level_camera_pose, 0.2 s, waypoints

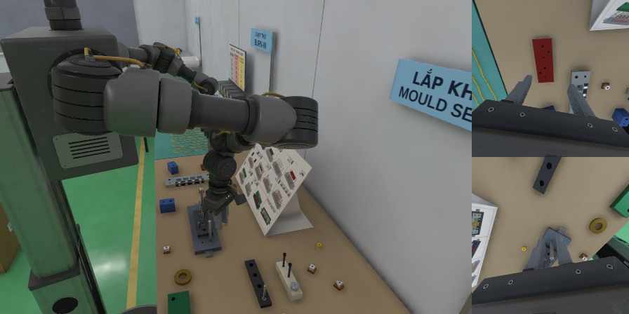R -44 597 700, 0 100 1, -54 1 -84, 22. L -120 599 1265, 0 100 -1, -4 -1 -100, 70. Base. Camera 728, 0 46 89, 100 0 0
R489649425500600501446501416022 L470650566500600499496499400070 B500500500

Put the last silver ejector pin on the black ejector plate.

R498649411500600500434500425022 L472655571500600500520500402070
